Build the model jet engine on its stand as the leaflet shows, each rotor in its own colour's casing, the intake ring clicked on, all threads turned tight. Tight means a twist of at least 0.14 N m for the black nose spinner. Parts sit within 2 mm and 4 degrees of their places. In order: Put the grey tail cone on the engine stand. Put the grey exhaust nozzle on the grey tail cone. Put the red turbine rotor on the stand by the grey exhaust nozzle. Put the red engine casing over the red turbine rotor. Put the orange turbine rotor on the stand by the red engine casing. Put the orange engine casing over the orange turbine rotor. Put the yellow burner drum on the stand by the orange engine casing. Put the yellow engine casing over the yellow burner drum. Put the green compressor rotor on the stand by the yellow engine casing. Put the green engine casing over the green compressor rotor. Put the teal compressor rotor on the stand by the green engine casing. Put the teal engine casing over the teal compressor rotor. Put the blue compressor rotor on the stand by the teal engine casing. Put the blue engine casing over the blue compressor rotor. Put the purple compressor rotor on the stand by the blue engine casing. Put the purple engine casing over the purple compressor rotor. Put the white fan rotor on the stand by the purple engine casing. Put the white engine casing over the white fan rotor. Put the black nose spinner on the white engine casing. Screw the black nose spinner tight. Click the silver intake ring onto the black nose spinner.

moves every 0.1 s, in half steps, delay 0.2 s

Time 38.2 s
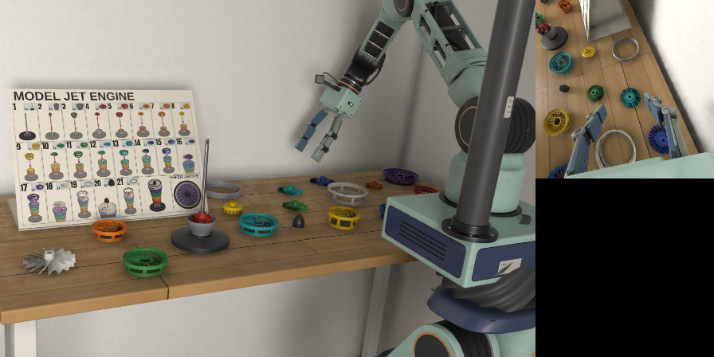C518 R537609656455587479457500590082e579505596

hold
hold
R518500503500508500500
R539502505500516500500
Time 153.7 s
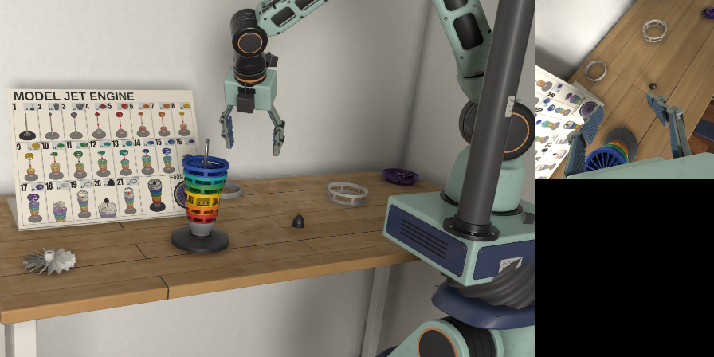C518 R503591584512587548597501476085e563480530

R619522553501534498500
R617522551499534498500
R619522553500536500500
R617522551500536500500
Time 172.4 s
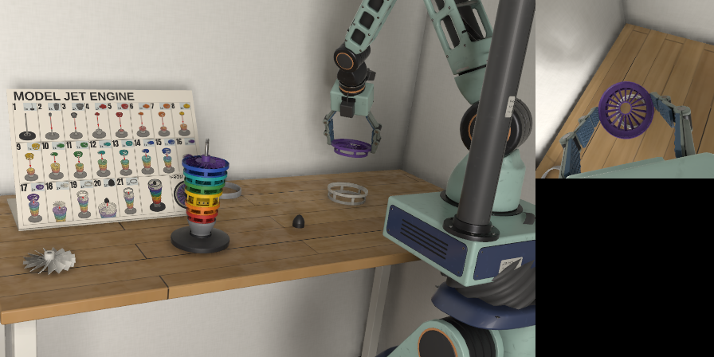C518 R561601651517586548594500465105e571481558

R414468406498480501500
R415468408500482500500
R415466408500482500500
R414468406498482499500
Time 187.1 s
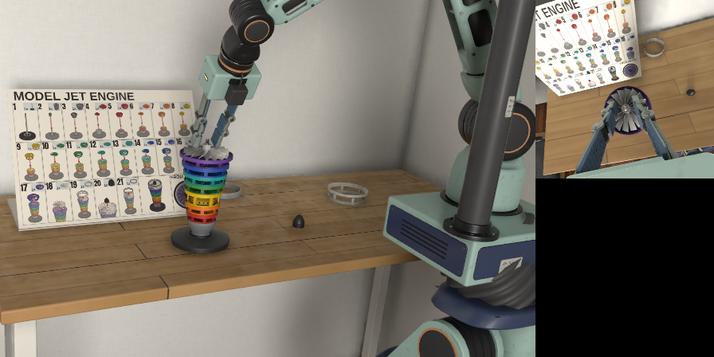C518 R477583558475587544587500550034e569477526

R565470537500520500540
R570492563500524500540
R570510576500526500540
R570520582500526500540
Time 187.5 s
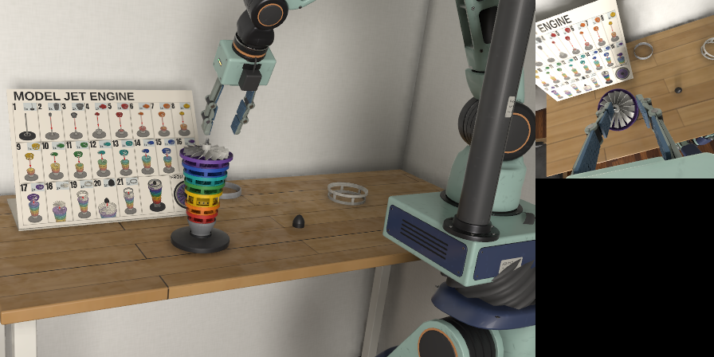C518 R484576559478586545590500544051e578473527

R567520581500526500538
R569518580499528498500
R569518580499528498500
R569520580502526499500
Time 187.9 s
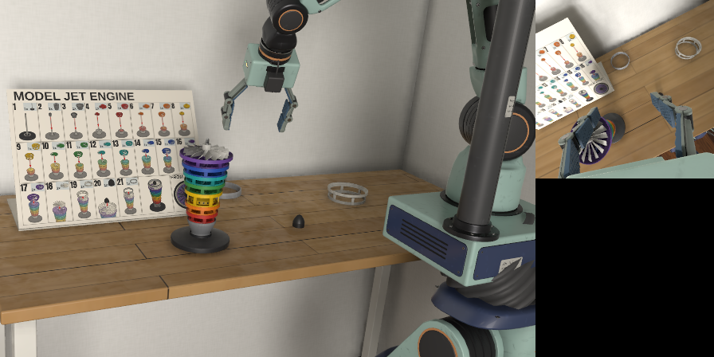C518 R501579578488586549597501524114e583472531

R570520582502526499500
R570520582500526500500
R568520578500526500500
R568524578502526499500
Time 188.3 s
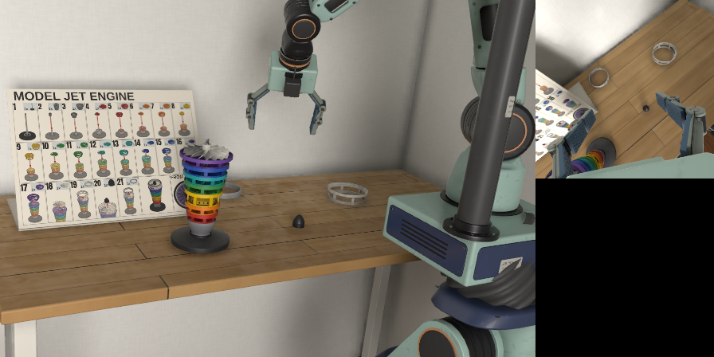C518 R517583596498586550600500503124e584471534

R567528581502526499500
R567532579500524500500
R566536577500524500500
R563542573502524499500
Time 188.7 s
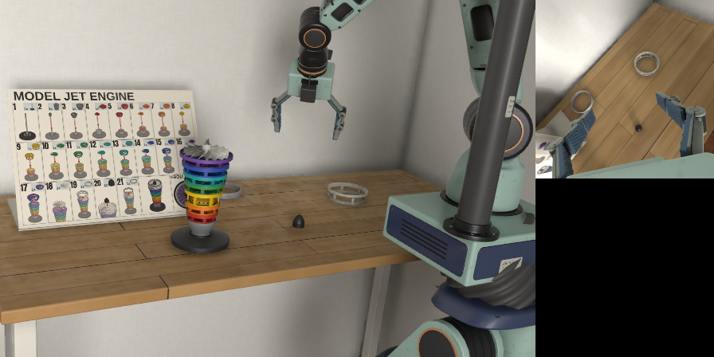C518 R532588613508586550599500484124e581473538

R560546572502524499500e449526533
R560552570500522500500
R557556569500522500500
R557560567502522499500
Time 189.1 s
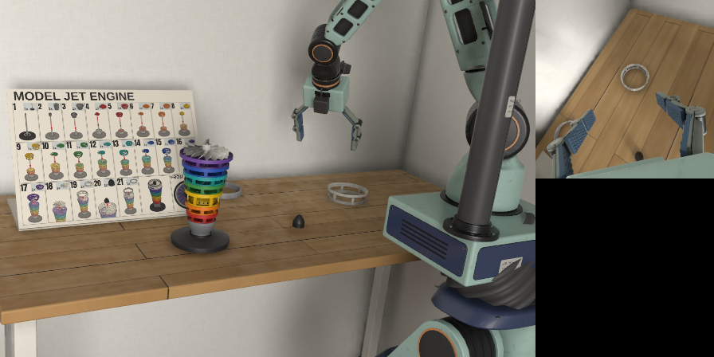C518 R546598630517587547594500465124e572477546

R556562563502520499500
R550562556501518502500
R539562547501514502500
R523552529502508499500
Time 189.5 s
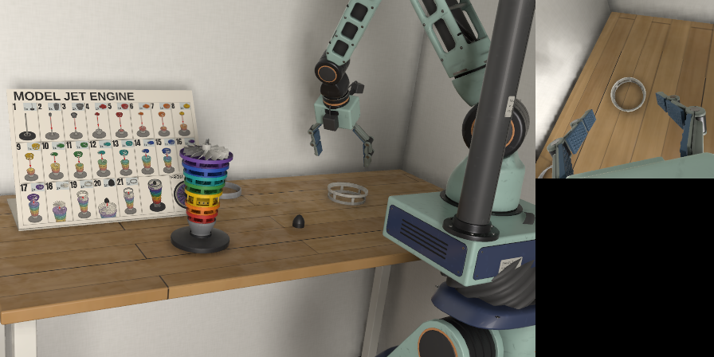C518 R559611645525587543586500450124e562486559

R510538514
R503518503
hold
hold
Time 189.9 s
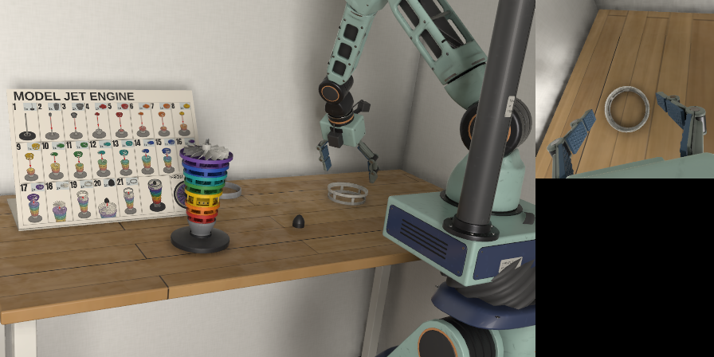C518 R565623652529587541583500443124e556495568

R498500501
R500504500
R501514502
R499526504
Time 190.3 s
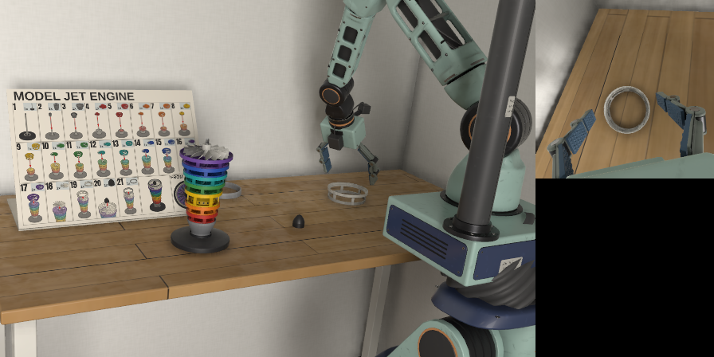C518 R565623652528586542583500444124e556495568

R499530504
R501530502
R501526502
R500522500
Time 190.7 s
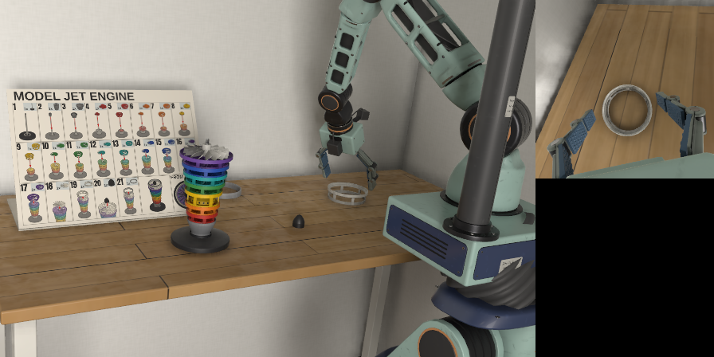C518 R565628653528586542583500444124e553499570

hold
hold
R500500500
R500500500500502500460
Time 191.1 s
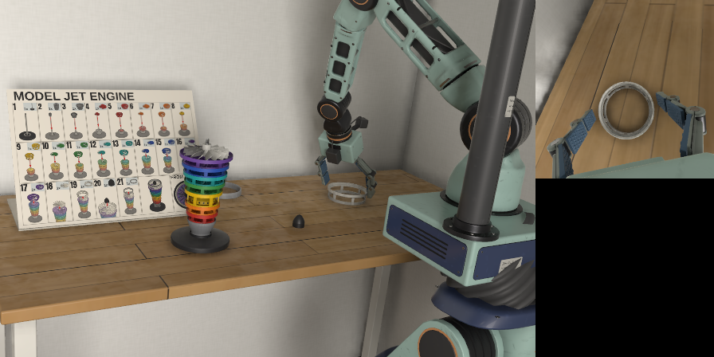C518 R565633653528586542583500444124e551502571

R500500500500502500460
R500500500500500500460
R500500500500498500460
R500500500500500500460
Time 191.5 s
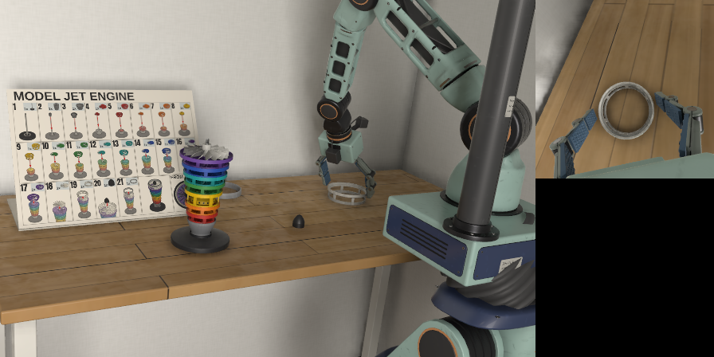C518 R565632653529586541582500443116e551502571

R500500500500500500490
R500500500500500500490
R500500500500500500490
hold
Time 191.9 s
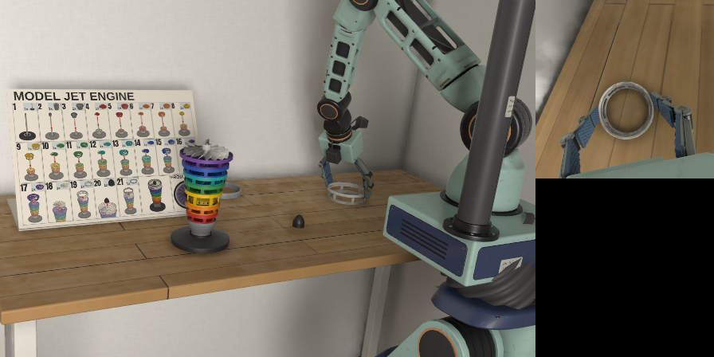C518 R565632653528586542582500443106e551502571

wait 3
R498476499
R494450493500498500500
R487430483498492501500
R475422472500486500500
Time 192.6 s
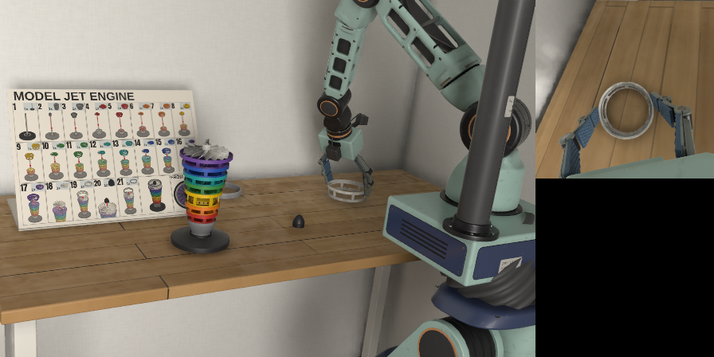C518 R565629653528586542583500444106e552500570

R461420457500482500500
R450426448499476498500
R446432443499472498500e552448441
R442436438500472500500
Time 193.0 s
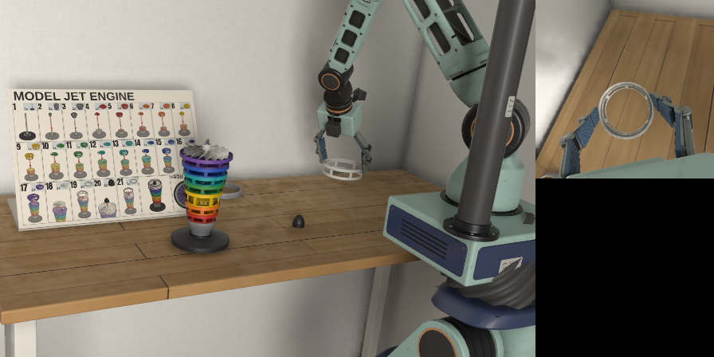C518 R558612645522587545589501454106e560488560

R439438432500470500500
R436442431499470498500
R432446430498468499500
R432452430498466501500
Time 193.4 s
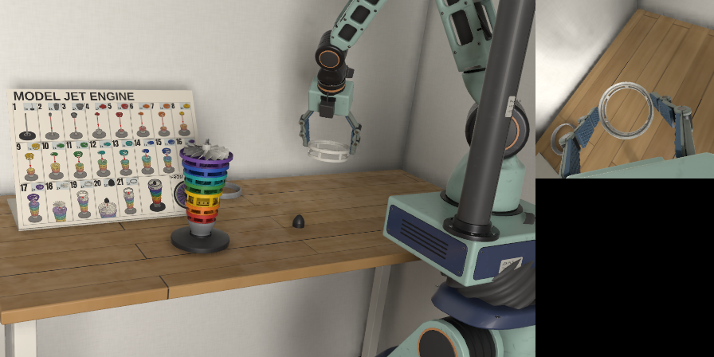C518 R545598631512586549597501476106e572477547

R431456428500466500500
R431460426500466500500
R428466425498464501500
R428468423498464501500
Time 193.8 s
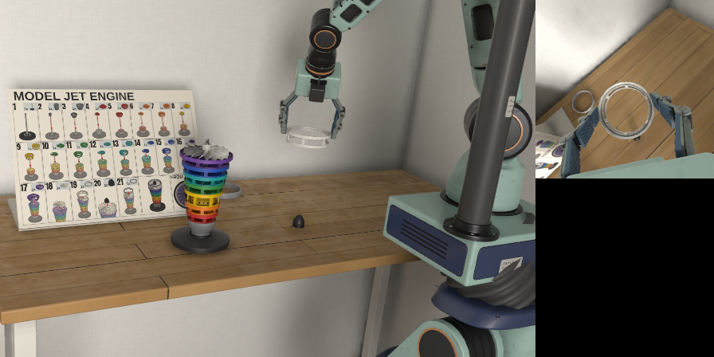C518 R530587615499586551600500502106e584472539

R425470422500464500500
R425474422500464500500
R425474422498462501500
R428474423498464501500
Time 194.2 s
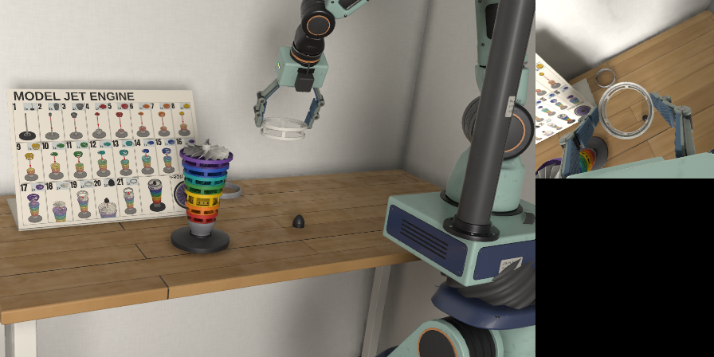C518 R514580598485586549596500529106e590470535

R428474423500464500500
R425474420500462500500
R427476421498462501500
R428476423498464501500
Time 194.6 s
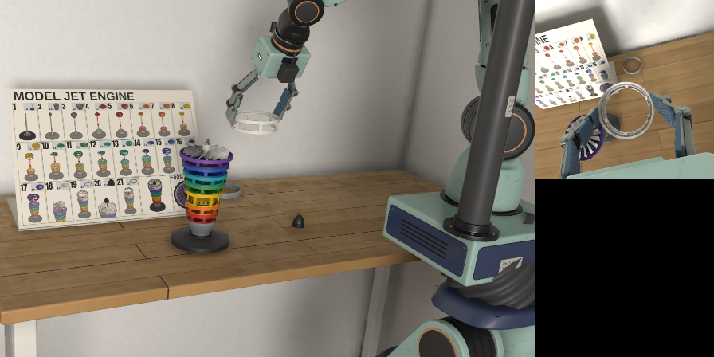C518 R497574581473586543584499555106e591470533

R433480428501466502500
R439486432501468502500
R454500451498476501500
R473512472498486501500
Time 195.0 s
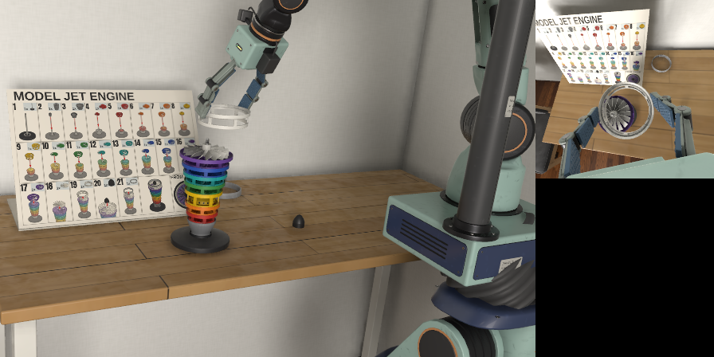C518 R482569564462586534566499575106e587470532

R488514489
R499508498
R501504502
R501502502
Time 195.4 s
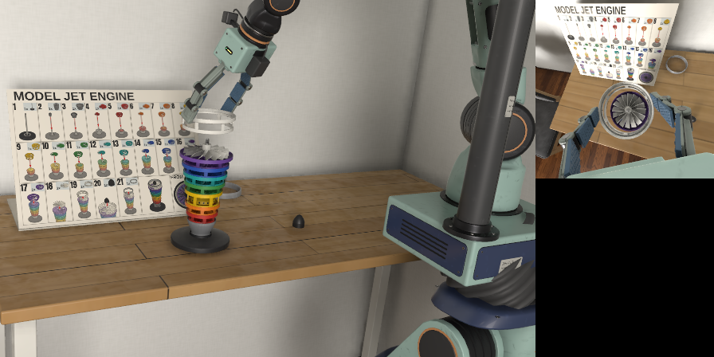C518 R477571558459587530559500581106e584471531

R500502500
hold
hold
R502522499
R502542499
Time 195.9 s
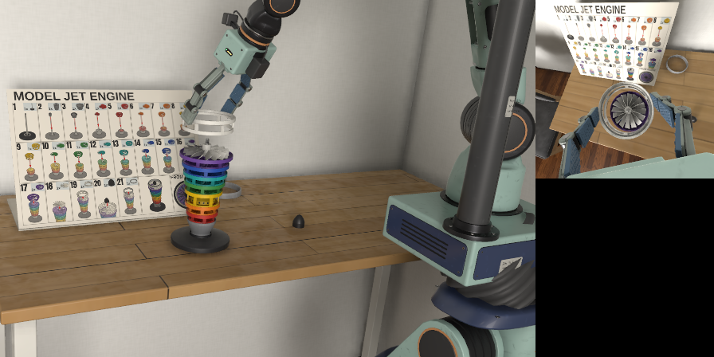C518 R477571559459586530559500581106e583472531

R500550500
R500544500
R500534500
R500520500
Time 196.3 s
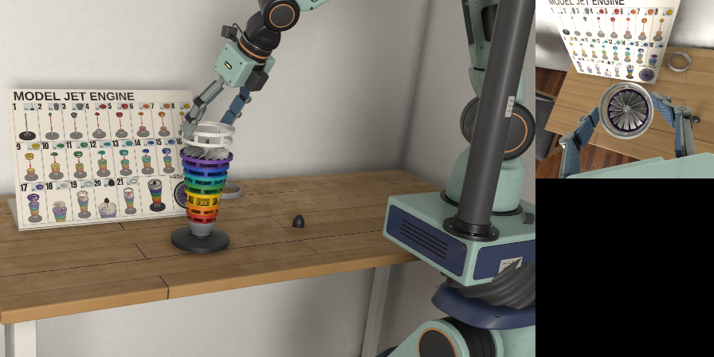C518 R477579559459587530559500581106e580473531

R500514500
R500512500
hold
R502502499
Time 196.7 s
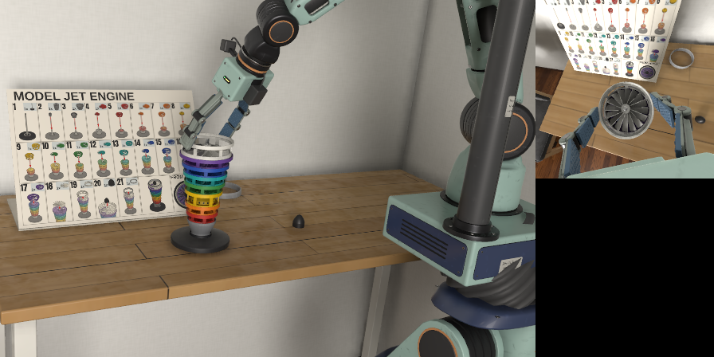C518 R477584559459586529559500581106e577474531

hold
hold
hold
hold
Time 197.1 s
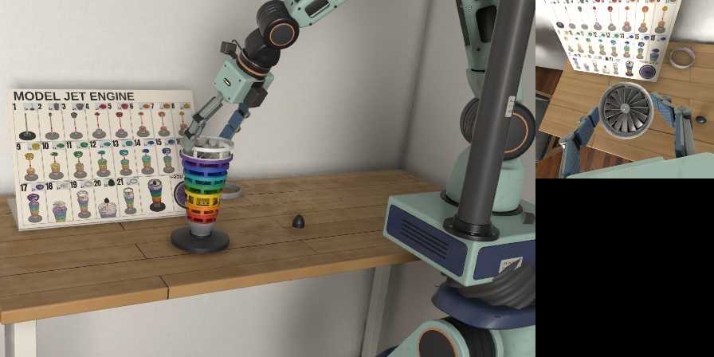C518 R477585559459586530559500581106e577474531

R500502500500500500518
hold
R498500501
hold
hold
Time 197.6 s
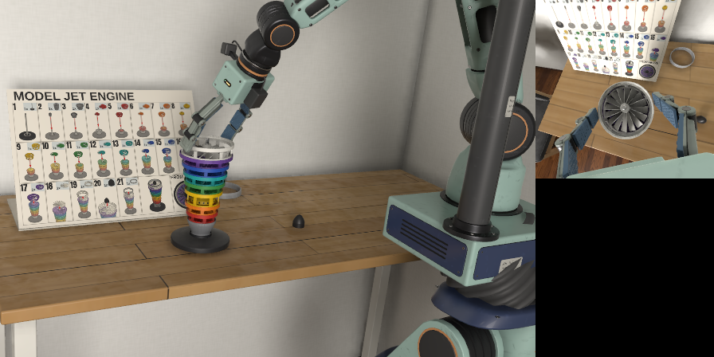C518 R477585559459586530559500581118e577474531

hold
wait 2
R512478497
R523454500499496498500
R532440524496490495500
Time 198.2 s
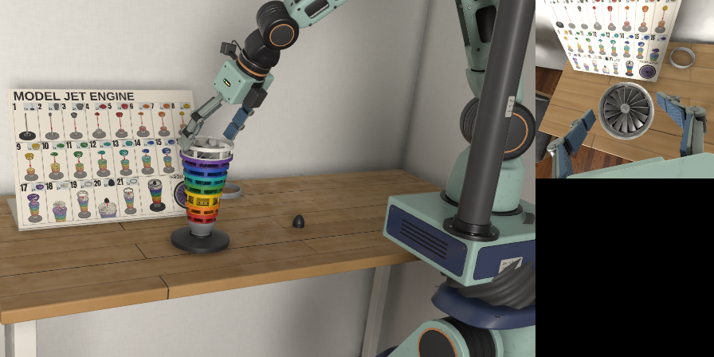C518 R477585559459586530559500581124e577474531

R532446553493482490460
R533466578492476486460
R536488587491472482460
R544516579492470479460
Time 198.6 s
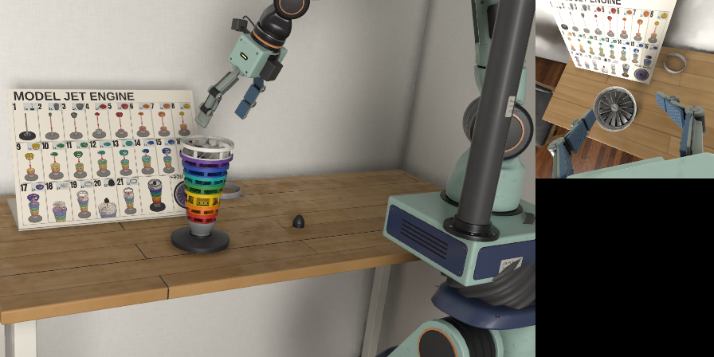C518 R484573566461589523551500586119e587471533

R556538565494470479460
R569552553494468481460
R577560544494468481471
R578564533496470480500
